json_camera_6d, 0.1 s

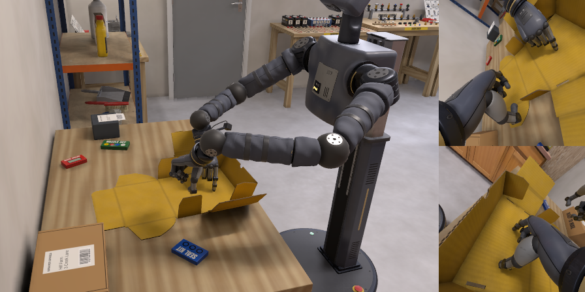R -33 125 1457, -4 90 44, 29 43 -85, 55, tips 15 -1 125, 15 94 126, 6 43 74, -10 41 66, -22 39 59. L -104 129 1230, -25 92 32, 50 40 -77, 24, tips 16 -20 106, 16 -74 107, 6 -44 74, -10 -40 66, -21 -39 59. Base. Camera 778, 4 -89 -45
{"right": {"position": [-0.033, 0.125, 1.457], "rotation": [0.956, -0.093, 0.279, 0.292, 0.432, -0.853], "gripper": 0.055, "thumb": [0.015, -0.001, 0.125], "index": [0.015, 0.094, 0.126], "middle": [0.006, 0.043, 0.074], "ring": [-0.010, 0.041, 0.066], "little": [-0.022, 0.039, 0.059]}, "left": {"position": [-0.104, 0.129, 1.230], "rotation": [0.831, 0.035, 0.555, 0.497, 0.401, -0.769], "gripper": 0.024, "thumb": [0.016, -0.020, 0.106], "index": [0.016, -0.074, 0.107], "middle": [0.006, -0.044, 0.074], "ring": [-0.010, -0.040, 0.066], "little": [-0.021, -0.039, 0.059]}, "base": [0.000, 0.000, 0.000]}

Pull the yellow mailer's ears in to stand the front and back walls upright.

{"right": {"position": [-0.034, 0.140, 1.468], "rotation": [0.958, -0.097, 0.271, 0.286, 0.436, -0.853], "gripper": 0.040, "thumb": [0.016, 0.005, 0.126], "index": [0.015, 0.093, 0.126], "middle": [0.007, 0.043, 0.074], "ring": [-0.010, 0.041, 0.066], "little": [-0.021, 0.039, 0.060]}, "left": {"position": [-0.109, 0.149, 1.239], "rotation": [0.829, 0.039, 0.558, 0.499, 0.401, -0.769], "gripper": 0.025, "thumb": [0.017, -0.019, 0.106], "index": [0.016, -0.073, 0.107], "middle": [0.006, -0.044, 0.075], "ring": [-0.010, -0.040, 0.067], "little": [-0.021, -0.039, 0.060]}, "base": [0.000, 0.000, 0.000]}
